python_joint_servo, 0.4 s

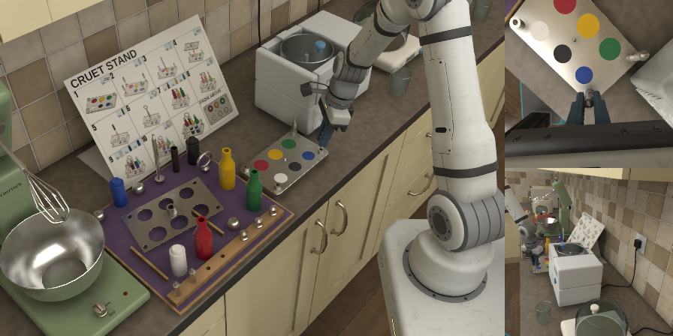R joints 69 30 119 23 30 -97, 269 -415 64, 20 4 -98, 14 -99 -1, 13. Torso joints 580. Base. Camera 449 650 1011, 0 -71 -70, -100 -1 1
arm.servo_j([1.199, 0.530, 2.082, 0.402, 0.527, -1.689])
arm.gripper.move(0.013)
torso.move(0.580)
base.move(0.000, 0.000, 0.000)

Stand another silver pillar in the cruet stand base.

arm.servo_j([1.201, 0.561, 2.086, 0.435, 0.496, -1.727])
arm.gripper.move(0.009)
